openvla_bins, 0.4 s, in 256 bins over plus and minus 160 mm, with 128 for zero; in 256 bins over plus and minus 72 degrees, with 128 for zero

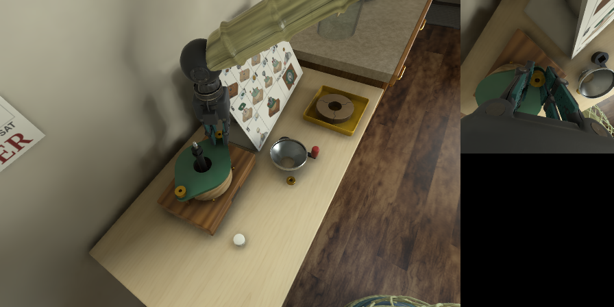R -30 -54 694, 12 57 82, 99 -1 -14, 23. Camera 675, -12 -57 -82

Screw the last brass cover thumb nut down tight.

129 128 128 138 174 195 41
